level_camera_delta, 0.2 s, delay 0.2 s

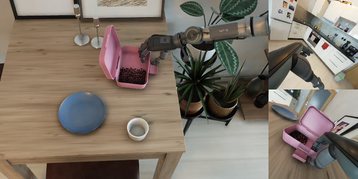R 101 1050 831, -31 95 3, -95 -31 11, 29, tips 18 33 148, 25 79 149, 5 81 149, -15 79 145, -33 82 130. L -39 718 -452, -80 47 37, 41 -2 91, 114, tips 18 13 147, 25 -124 148, 5 -124 149, -15 -125 145, -33 -123 122. Camera 1837, 3 84 54, 100 -3 0

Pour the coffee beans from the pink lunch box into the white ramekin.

R500503499501500508486t500507500i500492500m500492500r500492500l500500500 L500500500500500500500
